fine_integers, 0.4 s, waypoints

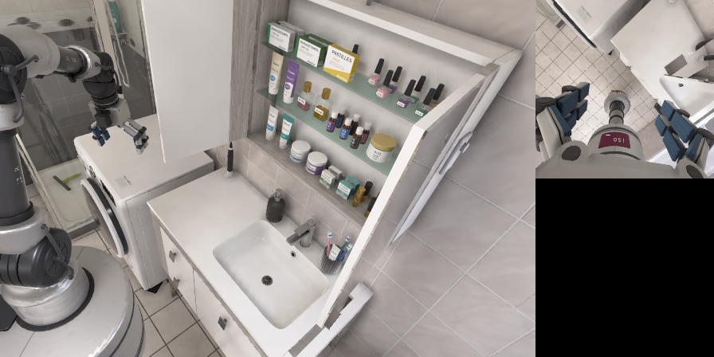R 453 -15 1390, 11 -5 -99, -17 -99 3, 116. Camera -305 -431 2008, 74 -3 -67, 6 -99 11
45349,-1467,139015,30871,-2540,1734,11561

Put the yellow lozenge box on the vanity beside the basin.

41661,-14774,145777,29636,-4600,3994,11267
